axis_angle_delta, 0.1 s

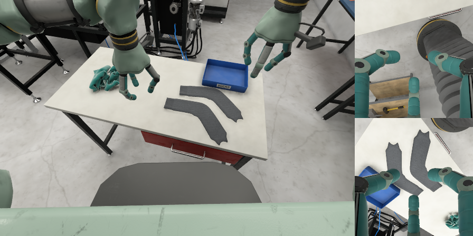R 461 -242 1221, 0 0 -100, 0 100 0, 48, tips 0 -32 146, 28 16 147, -28 16 147. L 439 111 1159, 0 0 -100, 0 -100 0, 47, tips 0 32 146, 28 -16 146, -28 -16 146. Base. Head -1 56. Camera 95 -2 1505, 56 -1 -83, -2 -100 0

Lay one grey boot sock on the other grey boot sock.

right position: 0.0 -0.1 0.0; rotation: 0.90 0.19 -0.40 0.1; gripper: 4.8; thumb: 0.0 0.0 0.0; index: 0.0 0.0 0.0; middle: 0.0 0.0 0.0
left position: 0.0 -0.1 0.1; rotation: 0.71 0.15 -0.69 0.1; gripper: 4.8; thumb: 0.0 0.0 0.0; index: 0.0 0.0 0.0; middle: 0.0 0.0 0.0
base: 4.1 3.6 -3.0
